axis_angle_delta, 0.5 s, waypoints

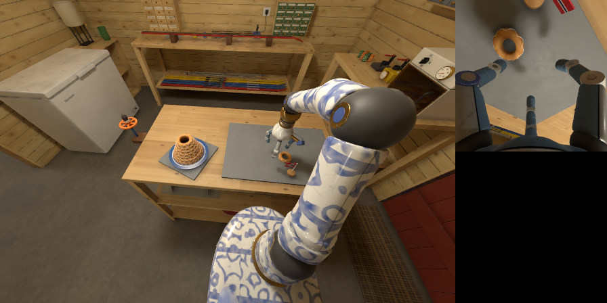R 495 -32 955, -1 1 -100, -21 98 1, 90, tips 0 -53 147, 46 26 146, -46 26 147. Base. Head 6 53. Camera 14 158 1528, 60 6 -80, 10 -100 0

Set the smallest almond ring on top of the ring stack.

position: 0.3 -6.4 -3.2; rotation: -0.96 -0.12 -0.25 0.3; gripper: 9.1; thumb: 0.0 -0.1 0.0; index: 0.0 0.0 0.0; middle: -0.1 0.0 0.0
base: 0.0 0.0 0.0
head: -0.1 0.0
